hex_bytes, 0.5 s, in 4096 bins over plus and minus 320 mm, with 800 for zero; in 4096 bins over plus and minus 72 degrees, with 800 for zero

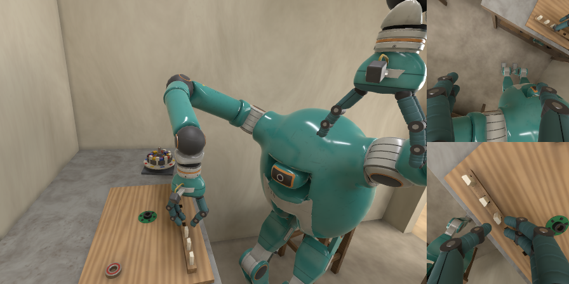R -41 407 475, 1 100 0, -96 0 29, 20, tips 0 -19 145, 12 19 146, -12 17 146. L 279 106 353, 0 100 0, -60 0 80, 126, tips 0 75 145, 12 -74 147, -12 -74 147. Base. Camera 1286, 3 34 94, 100 -8 0

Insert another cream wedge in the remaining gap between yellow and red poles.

7F080087B8007FF80FDE18008008028007FC8028007FE804800800800800800800000800800800800800800800800800800800800
